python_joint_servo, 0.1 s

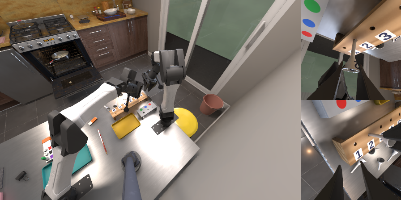R joints -27 7 110 69 55 -20, 307 -332 89, 18 55 -82, 10 82 57, 34. L joints 67 46 52 40 91 0, 296 -241 104, 28 -61 -74, 92 40 1, 28. Camera -102 -45 637, 47 -37 -80, -61 -79 0
right.servo_j([-0.475, 0.130, 1.923, 1.197, 0.966, -0.354])
right.gripper.move(0.034)
left.servo_j([1.163, 0.798, 0.910, 0.702, 1.582, -0.009])
left.gripper.move(0.028)

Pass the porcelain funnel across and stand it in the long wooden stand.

right.gripper.move(0.033)
left.servo_j([1.162, 0.798, 0.918, 0.693, 1.582, -0.009])
left.gripper.move(0.025)
